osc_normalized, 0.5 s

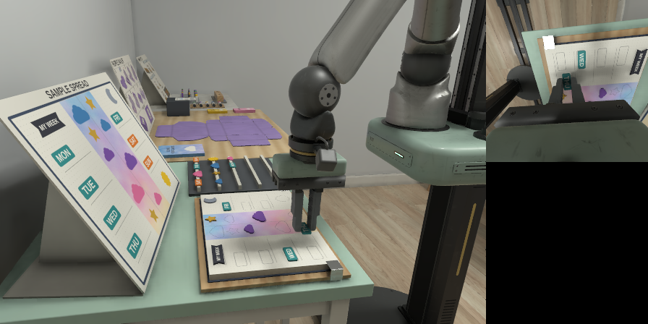R 431 335 60, 0 0 -100, 100 4 0, 15. Base. Camera 602 855 356, -11 -94 -33, -99 12 1

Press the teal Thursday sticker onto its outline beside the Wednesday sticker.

[-0.060, 0.190, -0.112, 0.000, 0.000, 0.000, 0.80, 0.000, 0.000, 0.000]
